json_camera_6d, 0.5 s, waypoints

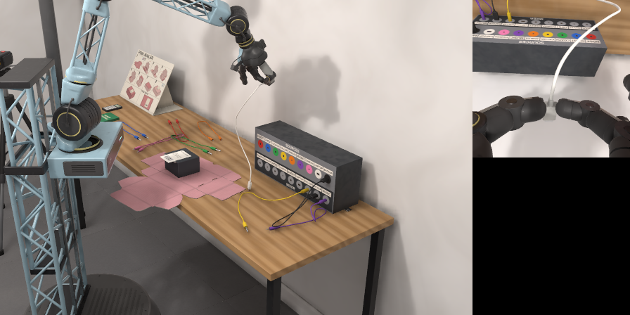R 107 -286 2156, 38 68 62, -59 -34 73, 10, tips 0 -18 158, 30 94 176, 0 15 162, -30 95 176. Base. Camera 1112, 0 -91 -42
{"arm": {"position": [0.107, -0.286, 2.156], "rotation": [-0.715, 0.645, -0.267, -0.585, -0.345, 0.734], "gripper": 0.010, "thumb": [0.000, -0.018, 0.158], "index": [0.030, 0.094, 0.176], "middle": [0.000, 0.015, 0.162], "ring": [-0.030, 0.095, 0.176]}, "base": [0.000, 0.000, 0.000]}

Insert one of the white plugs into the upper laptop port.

{"arm": {"position": [0.092, -0.247, 2.143], "rotation": [-0.716, 0.644, -0.269, -0.585, -0.342, 0.736], "gripper": 0.000, "thumb": [0.000, 0.001, 0.145], "index": [0.030, 0.094, 0.177], "middle": [0.000, -0.017, 0.139], "ring": [-0.030, 0.095, 0.176]}, "base": [0.000, 0.000, 0.000]}
